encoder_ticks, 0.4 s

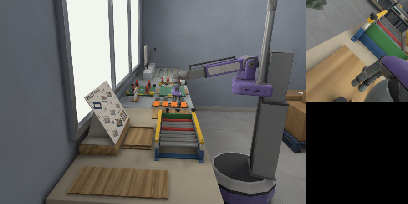R joints -16 78 113 38 -82 -101, 554 265 73, 0 0 -100, -35 94 0, 43, tips 15 19 122, 24 77 123, 7 77 123, -9 31 78, -18 32 70. Torso joints 700. Base. Camera 209 2024 633, 29 -91 -29, -95 -31 1
1860,2933,113,2475,1110,901,43,15,19,122,24,77,123,7,77,123,-9,31,78,-18,32,70,700,0,0,2048

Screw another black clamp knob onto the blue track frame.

1861,2925,116,2469,1111,890,43,14,19,122,23,77,123,7,77,122,-9,31,78,-18,32,70,700,0,0,2048
